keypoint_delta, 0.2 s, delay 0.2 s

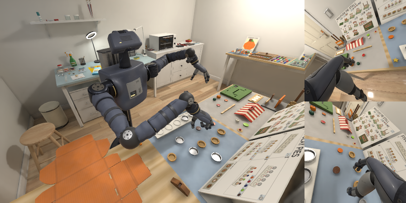R 259 539 512, 0 100 0, 100 0 -5, 60, tips 15 9 125, 24 84 126, 6 84 125, -10 40 66, -21 39 60. L 362 451 929, 0 100 0, -88 0 47, 96, tips 15 12 123, 21 -106 124, 4 -106 125, -13 -107 122, -28 -104 102. Base. Camera 621, -2 57 82, 100 3 0

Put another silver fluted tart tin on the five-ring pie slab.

R534503406506500493497500506t500500500i500500500m500501500r500500500l500500500 L500500500 B500500500
